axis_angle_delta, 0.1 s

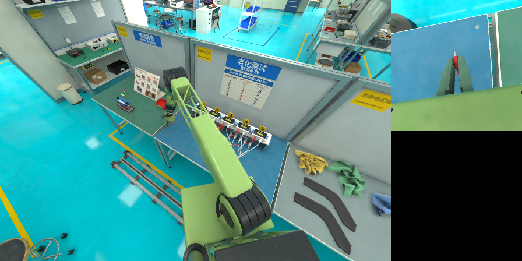R 870 316 81, -40 30 -87, 61 79 0, 10. Base. Head -10 52. Camera 14 182 1088, 61 -11 -79, -17 -99 0

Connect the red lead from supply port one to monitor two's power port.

position: 0.8 0.6 2.5; rotation: 0.00 0.00 -1.00 15.0; gripper: 0.0
base: 0.0 0.0 0.0
